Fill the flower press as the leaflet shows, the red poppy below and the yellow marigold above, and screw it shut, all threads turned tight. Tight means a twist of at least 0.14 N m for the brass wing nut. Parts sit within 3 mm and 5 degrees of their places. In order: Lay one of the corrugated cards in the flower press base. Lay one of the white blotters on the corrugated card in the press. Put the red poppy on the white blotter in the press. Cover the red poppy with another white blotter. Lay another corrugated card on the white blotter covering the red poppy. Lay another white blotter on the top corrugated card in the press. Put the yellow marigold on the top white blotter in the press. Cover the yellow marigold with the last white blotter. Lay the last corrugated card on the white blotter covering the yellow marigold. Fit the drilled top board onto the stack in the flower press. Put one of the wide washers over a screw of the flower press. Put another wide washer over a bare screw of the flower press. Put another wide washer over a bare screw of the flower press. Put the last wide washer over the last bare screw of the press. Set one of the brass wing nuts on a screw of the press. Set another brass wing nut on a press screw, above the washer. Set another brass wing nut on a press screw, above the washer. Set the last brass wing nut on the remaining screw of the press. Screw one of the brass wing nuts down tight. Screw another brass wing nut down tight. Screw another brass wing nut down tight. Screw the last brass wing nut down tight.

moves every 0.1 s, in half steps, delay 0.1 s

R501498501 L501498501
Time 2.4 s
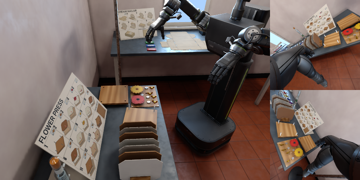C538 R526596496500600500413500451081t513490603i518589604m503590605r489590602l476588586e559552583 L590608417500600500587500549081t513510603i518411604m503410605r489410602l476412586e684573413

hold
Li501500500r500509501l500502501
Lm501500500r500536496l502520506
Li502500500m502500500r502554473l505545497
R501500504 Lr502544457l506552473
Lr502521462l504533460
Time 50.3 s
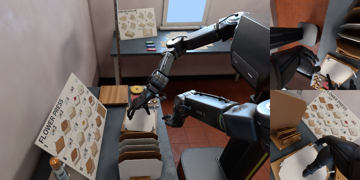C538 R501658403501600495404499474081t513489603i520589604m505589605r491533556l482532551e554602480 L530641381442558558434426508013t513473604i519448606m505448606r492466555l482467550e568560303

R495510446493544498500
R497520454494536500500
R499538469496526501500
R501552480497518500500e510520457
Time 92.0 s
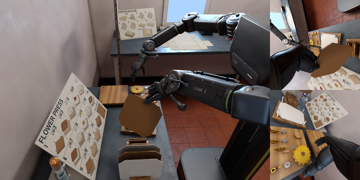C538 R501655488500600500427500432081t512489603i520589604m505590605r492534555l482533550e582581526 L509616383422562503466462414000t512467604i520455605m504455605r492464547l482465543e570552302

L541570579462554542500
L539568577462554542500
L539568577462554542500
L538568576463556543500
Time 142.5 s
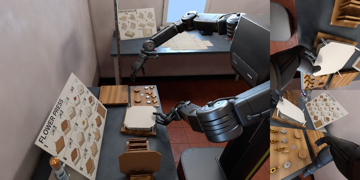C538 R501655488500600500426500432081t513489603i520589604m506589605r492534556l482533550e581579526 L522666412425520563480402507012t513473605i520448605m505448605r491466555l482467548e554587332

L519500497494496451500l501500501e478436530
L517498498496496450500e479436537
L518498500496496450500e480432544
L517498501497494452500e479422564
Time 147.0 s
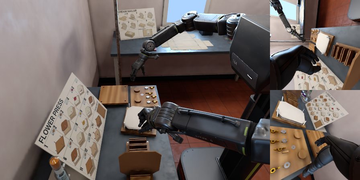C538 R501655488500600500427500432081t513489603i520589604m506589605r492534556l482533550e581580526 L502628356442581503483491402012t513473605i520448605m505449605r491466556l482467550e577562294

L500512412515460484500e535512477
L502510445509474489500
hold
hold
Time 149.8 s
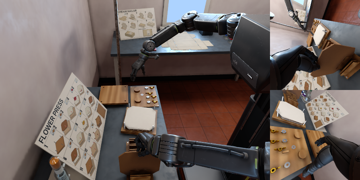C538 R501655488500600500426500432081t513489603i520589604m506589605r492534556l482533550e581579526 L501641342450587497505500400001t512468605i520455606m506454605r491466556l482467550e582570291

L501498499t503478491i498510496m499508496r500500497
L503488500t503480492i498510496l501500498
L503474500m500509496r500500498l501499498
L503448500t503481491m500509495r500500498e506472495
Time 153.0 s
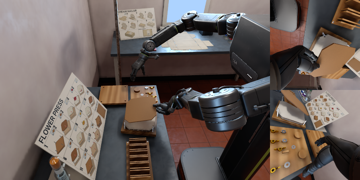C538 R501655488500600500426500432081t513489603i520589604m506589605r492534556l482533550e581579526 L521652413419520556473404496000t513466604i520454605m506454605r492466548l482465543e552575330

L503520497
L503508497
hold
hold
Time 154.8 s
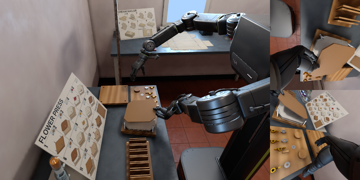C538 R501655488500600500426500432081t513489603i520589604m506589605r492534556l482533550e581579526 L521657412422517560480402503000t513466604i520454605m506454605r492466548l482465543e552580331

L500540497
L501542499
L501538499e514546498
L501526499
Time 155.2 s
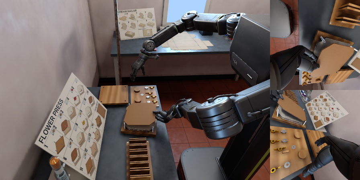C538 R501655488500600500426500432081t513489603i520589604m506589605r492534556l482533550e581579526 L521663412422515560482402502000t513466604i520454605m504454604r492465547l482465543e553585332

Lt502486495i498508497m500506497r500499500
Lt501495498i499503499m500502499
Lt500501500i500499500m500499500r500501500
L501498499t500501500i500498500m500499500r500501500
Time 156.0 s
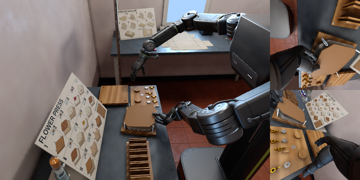C538 R501655488500600500426500432081t513489603i520589604m506589605r492534556l482533550e581579526 L521666412422516560482402502005t513469604i520451605m504451605r492465547l482465543e555590331

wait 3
L501498499
L501496499
hold
L503496497500500497500
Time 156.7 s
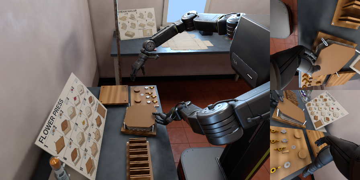C538 R501655488500600500426500432081t513489603i520589604m506589605r492534556l482533550e581579526 L521666412422516560482402502010t513471604i520449605m504448605r492465547l482465543e555590331

L509496498499500487500
L511496498497500476500
L517498498495500464500
L518500500494500457500e476434527
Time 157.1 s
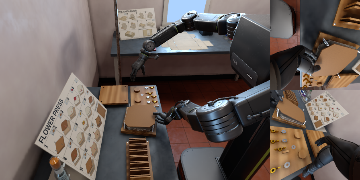C538 R501655488500600500426500432081t513489603i520589604m506589605r492534556l482533550e581579526 L522666412423522560475403503010t512471605i520448605m504448605r492465547l482465543e554587331

L520500498493500453500e477432531
L520500498494502451500m500501500e478432541
L520500498494502451500m500502500e479428548
L517498501496500453500e479422564
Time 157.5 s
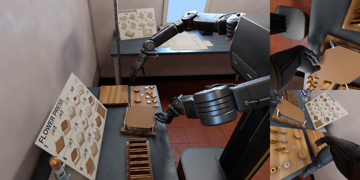C538 R501655488500600500426500432081t513489603i520589604m506589605r492534556l482533550e581579526 L526667412432543559452413507010t512471604i520448605m504449605r492465547l482465543e550577335

L508500501495500461500t500501500m501500500r500501503l500500501e481428573
L496500501497498473500l500501504
L483500502t500501500r500501506e492460558
L477502501t500501500m500499500l500501502e496482535
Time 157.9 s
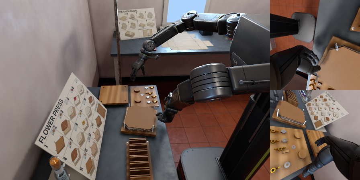C538 R501655488500600500426500432081t513489603i520589604m506589605r492534556l482533550e581579526 L527668412442557558435425509010t512472604i520448605m505449605r492466550l482466546e548567345

L484502500l500500501e497498521
Lr500500502l501501503e499502511
Ll500500501
Ll500500501
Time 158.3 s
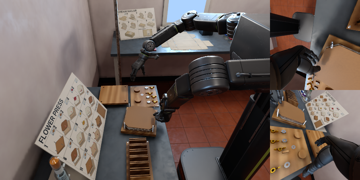C538 R501655488500600500427500432081t513489603i520589604m506589605r492534556l482533550e581579526 L524668413442558558434426508012t512473604i520448605m505449605r492467554l482467548e547564349

Ll500500501
Lr500500501
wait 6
R492498491497508500500 L511488498t500506500i500495500m500494500
R480498480495520497500 L514476498t500511500i500489500m500489500e503488482
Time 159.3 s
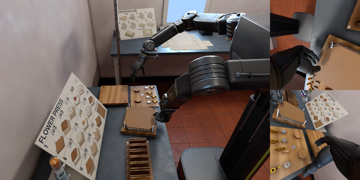C538 R501655488500600500426500432081t513489603i520589604m506589605r492534556l482533550e581579526 L524668413442558558434426509012t512473604i520448605m505449605r492467556l482467550e547564350

R461500468490540495500 L517458495501496499500t500516500i500484500m500484500e505480466
R446500454486558493500 L514448495503490495500t500518500i500482500m500483500e507484451
R434500444483570493500 L503444495505476488500t500519500i500482500m500482500e509498441
R429500440482574495500 L489450496508464479500t500518500i500482500m500482500e511520437
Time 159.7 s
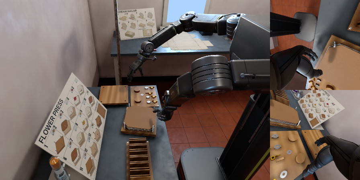C538 R496655484502600495416500446081t513489603i519589604m506589605r492534556l482533550e577580524 L525663412442558557433426507043t512488605i520433606m505433605r492467556l482467550e548562346

R426500440482576495500 L471460494512448471500t501517498i500485499m500483500
R429500440482574495500 L456470493512436465500
R439500450485564495500 L448474493514428461500i499496499e511546461
R454500460489550496500 L445476492515424460500e509542471
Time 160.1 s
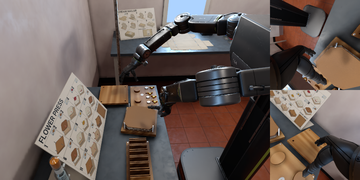C538 R484656475503599485401500483081t513489603i519589604m506589605r492534556l482533550e567580516 L522656411438564545424436486081t513508604i520413605m505412605r492467556l482467550e549564337

R473500476493532498500 L444478491517424459500e507534481
L441478491515424460500i500499500
L441480491517422461500
L444484494516422464500
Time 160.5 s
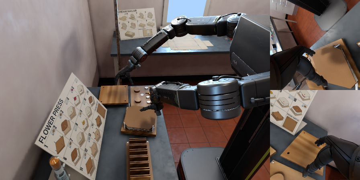C538 R478656470501598479400502505081t513489603i519589604m506589605r492534556l482533550e563582511 L512653409439576524425456450081t513511603i520411604m505411605r492467556l482467550e550570334

R501498499 L445488492517420471500
L448494493517418477500e495490518
L452498491517416483500e490472531
L452502491516414488500e488462538
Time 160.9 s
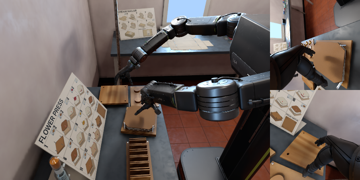C538 R478656470500598479400502506081t513489603i519589604m506589605r492534556l482533550e563582511 L503652408447585506448474419081t513511603i520411604m505411605r492467556l482467550e550571335

L455502492515414490500e489464545
L454502490516412491500e491464548
L455502492516412491500e492482545
L456504493516414491500e494514524
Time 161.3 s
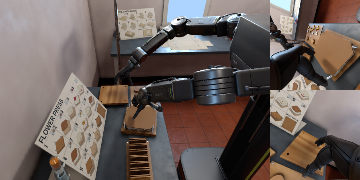C538 R478656470500598479400502506081t513489603i519589604m506589605r492534556l482533550e563583511 L496653406454588489490483402081t513511603i520411604m505410605r492467556l482467550e548565341

Re496502496 L456504493516414491500e500554500
L455504492516414491500e505580488
L460502488513424494500e506578489
L468502488510440496500e506560498
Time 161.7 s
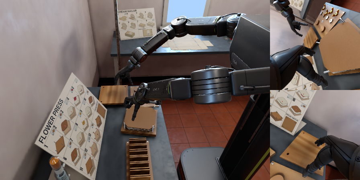C538 R478656470500598479400502506081t513489603i519589604m506589605r492534556l482533550e563582511 L489654405467592478534490407081t513511603i520411604m505410605r492467556l482467550e548569343

L481502490506462498500
hold
hold
hold
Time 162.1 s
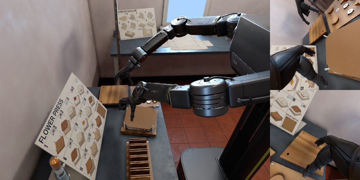C538 R478656470500598479400502506081t513489603i519589604m506589605r492534556l482533550e563582511 L485654404476594475557493418081t513511603i520411604m505410605r492467556l482467550e549576343

hold
Lt500499501
Lt510493502i501495498m500498500
Lt537470499i501489495m500489498r500502511l500500504
Lt550445485i502477486m499474492r497482538l498495523
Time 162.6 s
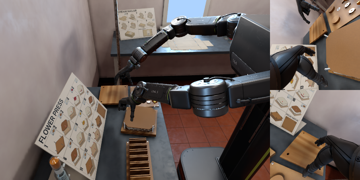C538 R478656470500598479400502506081t513489603i519589604m506589605r492534556l482533550e563582511 L485654404476594475558493419081t515509604i520410604m505410605r492467556l482467550e549576343

Lt536427467i502474479m499468485r494440542l489467537
Lt503429461i502481484m498474484r493414515l482439523
Lt485453472r496432492l485439502
Lt484479488m499495494l495464489
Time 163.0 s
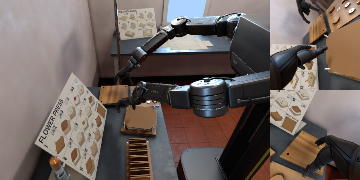C538 R478656470500598479400502506081t513489603i519589604m506589605r492534556l482533550e563582511 L485654404476594475558493419044t567437576i522384587m504377592r486414602l469439588e549576343

Lt492496500i500501501m500504503l500492495
Lt494504508i501511509m500538519r501518510l501502501
Lt490511512i502513511m501580506r504563510l506532510
Lt483515513i502520514m501585467r506583479l514560492
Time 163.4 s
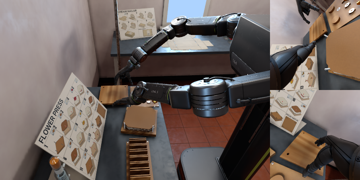C538 R478656470500598479400502506081t513489603i519589604m506589605r492534556l482533550e563582511 L485654404476594475558493419021t550417566i523384586m503383595r485387589l466405579e549576343

Lt482512507i501517510m501554449r505562451l515558468
Lt486507503m500516463r503526457l516530462
Lt493502498i499507503l506505474
Lt498502500m500500495r500500497l499500489
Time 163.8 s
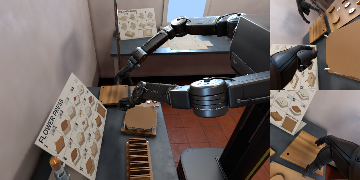C538 R478656470500598479400502506081t513489603i519589604m506589605r492534556l482533550e563582511 L485654404476594475558493419000t530431579i525405601m505467559r492469556l482469557e549576343

Lt500503501i500501501r500499496l500500496
Ll500500498 B503493501
Lr500499497 B508480503
B515465505
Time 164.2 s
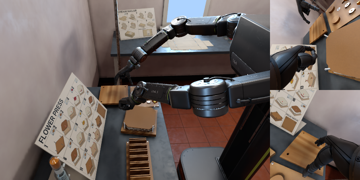C538 R478656470500598479400502506081t513489603i519589604m506589605r492534556l482533550e562582511 L485654404476594475558493419000t528434579i524407602m504467554r492469551l482469546e548576343

B519455507
B521450507
B521452507
B518459506
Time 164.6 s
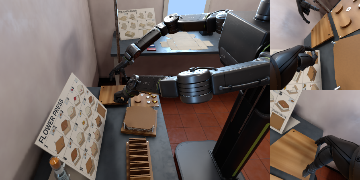C538 R468656485501598479400502504081t513489603i519589604m506589605r492534556l482533550e552583527 L476655419477594474560493420000t528434579i524407602m504467554r492468550l482469546e541577359

B513470504
B506485502
hold
hold
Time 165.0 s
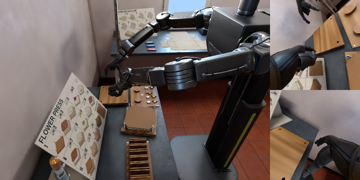C538 R460656496501598479400502503081t513489603i519589604m506589605r492534556l482533550e544582539 L469655431477594474561493421000t528434579i524407602m504467554r492468550l482469546e535576370

R503506497 L503508497 B500500500
R497526505 L498524507
R494546511500500500500 L495544512
R494558508 L495558510500498500500
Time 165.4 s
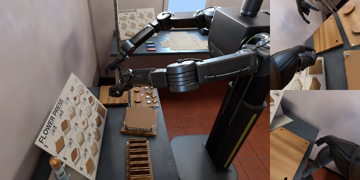C538 R461657495501598479400501503081t513489603i519589604m506589605r492534556l482533550e544583538 L470655429477594474561493421000t528434579i524407602m504467554r492468550l482469546e535577371

R496560504 L498564504
R497562500 L498564504501498501500
R499558499501500501500 L500558506
R500550497 L499550508
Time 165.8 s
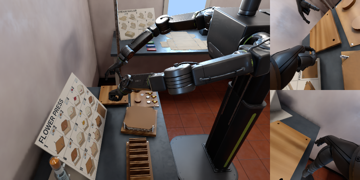C538 R459666497501598479400502502081t513489603i519589604m506589605r492534556l482533550e542588535 L468665431477594474561493421000t528434579i524407602m504467554r492468550l482469546e536584376

R502536490 L502536511
R504520483 L502522514
R504508478 L503510519
R503502476 L502504520
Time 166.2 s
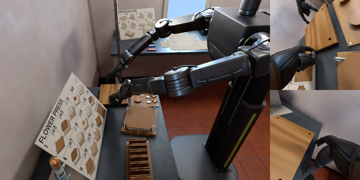C538 R459673496501598479400501502081t513489603i519589604m506589605r492534556l482533550e541592531 L468672433477594474562494421000t528434579i523408602m504467554r492468550l482469546e537590380

R503500482 L503502516
Li502499499
hold
hold
